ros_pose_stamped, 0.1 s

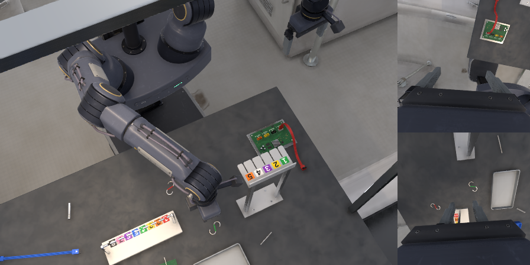R 640 -114 127, -1 0 -100, 99 -14 -1, 42. L 408 368 271, 0 0 -100, 0 -100 0, 110. Base. Camera 925 -269 1280, -38 20 -90, 52 85 -3
right_pose: {position: {x: 0.6398, y: -0.1141, z: 0.1268}, orientation: {x: -0.755, y: -0.656, z: 0.003, w: 0.003}}
right_gripper: {position: 0.0419}
left_pose: {position: {x: 0.4085, y: 0.3676, z: 0.2714}, orientation: {x: -1.000, y: 0.000, z: 0.001, w: 0.000}}
left_gripper: {position: 0.1100}
base: {forward: 0.0000, left: 0.0000, turn_left: 0.000}

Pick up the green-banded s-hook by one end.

right_pose: {position: {x: 0.6639, y: -0.0929, z: 0.0739}, orientation: {x: -0.698, y: -0.716, z: 0.001, w: 0.000}}
left_pose: {position: {x: 0.4084, y: 0.3676, z: 0.2714}, orientation: {x: -1.000, y: 0.000, z: 0.001, w: 0.000}}
base: {forward: -0.0001, left: 0.0002, turn_left: 0.000}
